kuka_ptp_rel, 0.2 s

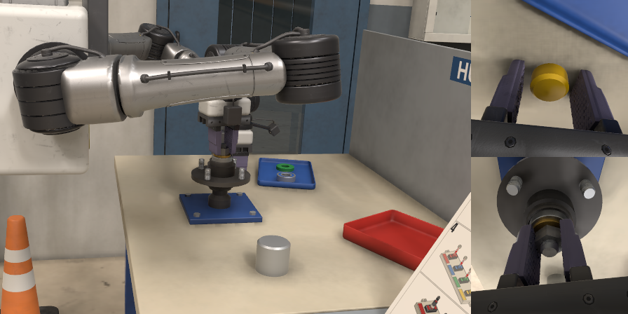R joints 99 14 -95 119 96 -83 1, 356 27 140, 0 0 -100, 97 23 0, 23. L joints 90 58 -109 114 82 -73 57, 456 296 13, 0 0 -100, 0 -100 0, 48. Torso joints 287. Base. Camera 89 -1163 471, 23 93 -28, 97 -23 6

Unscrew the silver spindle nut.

R: PTP_REL {A1 -0.45, A2 0.18, A3 0.23, A4 0.00, A5 -0.29, A6 -0.40, A7 -24.24}
R: GRIP(0.0)
L: PTP_REL {A1 -0.13, A2 -0.11, A3 -0.04, A4 -0.11, A5 -0.10, A6 0.14, A7 0.04}
SET_torso({t1 1.2})
